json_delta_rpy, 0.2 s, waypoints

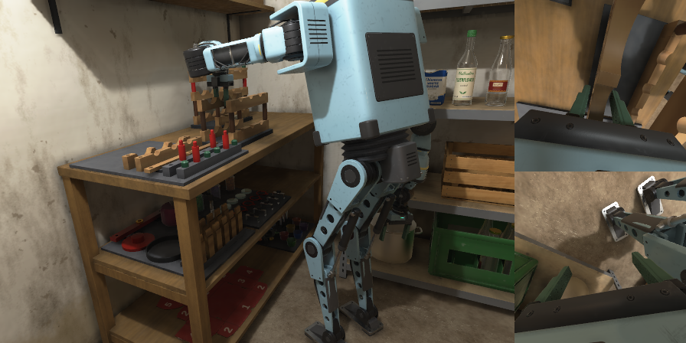R -26 -262 396, 6 14 -99, 30 94 15, 110. L 540 247 999, 0 0 -100, -88 -47 0, 36. Base. Camera -788 950 1172, 79 -52 -32, -56 -83 -4

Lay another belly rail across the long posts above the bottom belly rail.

{"right": {"position": {"x": 0.1, "y": 0.0, "z": 0.0}}, "left": {"position": {"x": 0.0, "y": 0.0, "z": -0.1}, "rotation": {"roll": 0.0, "pitch": -0.1, "yaw": 0.0}, "grip": 0.37}}
